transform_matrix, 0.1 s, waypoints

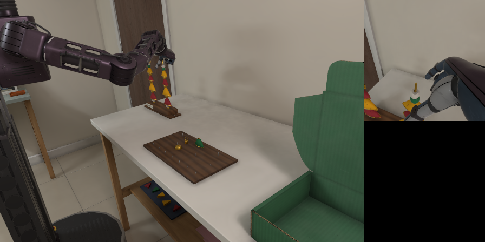R 618 13 258, -1 57 -82, 99 10 5, 50, tips 13 -5 103, 12 79 104, 5 37 63, -8 34 55, -18 32 50. Base. Camera 110 -1112 458, 42 83 -38, 87 -48 -9
matrix: -0.109 0.994 -0.013 0.618 0.816 0.097 0.570 0.013 0.568 0.051 -0.822 0.258; gripper: 0.050; thumb: 0.013 -0.005 0.103; index: 0.012 0.079 0.104; middle: 0.005 0.037 0.063; ring: -0.008 0.034 0.055; little: -0.018 0.032 0.050
base: 0.000 0.000 0.000

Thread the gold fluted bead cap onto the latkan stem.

matrix: -0.110 0.994 -0.014 0.611 0.816 0.098 0.570 -0.040 0.568 0.051 -0.821 0.268; gripper: 0.035; thumb: 0.013 0.003 0.097; index: 0.013 0.064 0.091; middle: 0.006 0.037 0.063
base: 0.000 0.001 0.000
